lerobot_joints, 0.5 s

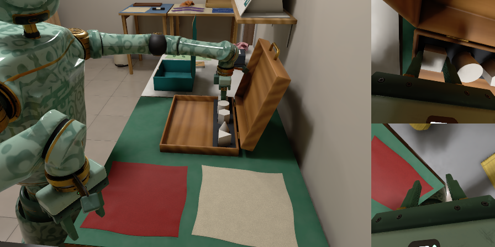R joints 107 86 -83 133 137 -120 118, 378 -366 911, -1 -1 -100, -50 -87 1, 54. L joints 97 33 -81 49 116 -108 50, 673 332 821, 0 0 -100, -1 -100 0, 41. Torso joints 200. Base. Camera 612 -658 1360, -9 82 -56, 100 10 -1
{"right_j1.pos": 107.0, "right_j2.pos": 86.3, "right_j3.pos": -82.8, "right_j4.pos": 132.5, "right_j5.pos": 137.4, "right_j6.pos": -120.4, "right_j7.pos": 117.6, "right_grip.pos": 49, "left_j1.pos": 96.6, "left_j2.pos": 32.6, "left_j3.pos": -81.4, "left_j4.pos": 49.4, "left_j5.pos": 116.4, "left_j6.pos": -107.5, "left_j7.pos": 50.3, "left_grip.pos": 37, "t1.pos": 199.8, "forward.pos": 0.0, "left.pos": 0.0, "turn_left.pos": 0.0}

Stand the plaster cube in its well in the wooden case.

{"right_j1.pos": 102.5, "right_j2.pos": 77.7, "right_j3.pos": -82.3, "right_j4.pos": 134.1, "right_j5.pos": 132.1, "right_j6.pos": -116.7, "right_j7.pos": 100.3, "right_grip.pos": 49, "left_j1.pos": 99.0, "left_j2.pos": 33.3, "left_j3.pos": -81.0, "left_j4.pos": 51.0, "left_j5.pos": 119.1, "left_j6.pos": -111.2, "left_j7.pos": 53.0, "left_grip.pos": 51, "t1.pos": 199.8, "forward.pos": -0.2, "left.pos": -0.2, "turn_left.pos": 0.0}
